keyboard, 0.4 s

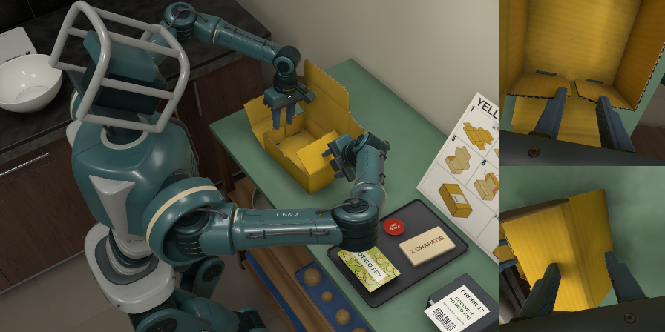R 108 1158 1024, -35 79 51, 44 62 -65, 53. L -18 1164 1201, -11 99 -9, -82 -14 -55, 35. Base. Camera 1243, -7 74 66, 100 10 0

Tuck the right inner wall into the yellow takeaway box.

R> a10 f12 w16 k8 l11 x5
